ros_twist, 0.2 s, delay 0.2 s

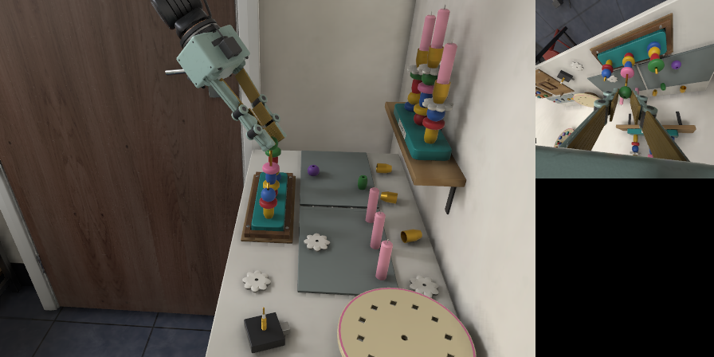R 647 552 187, 60 -35 -72, 50 86 0, 30. Base. Camera 711 -254 599, -7 84 -54, 100 8 -1

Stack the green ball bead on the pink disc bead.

twist: {linear: {x: 0.000, y: 0.000, z: -0.002}, angular: {x: 0.00, y: 0.00, z: 0.00}}
gripper: {position: 0.025}
cmd_vel: {linear: {x: 0.000, y: 0.000}, angular: {z: 0.00}}
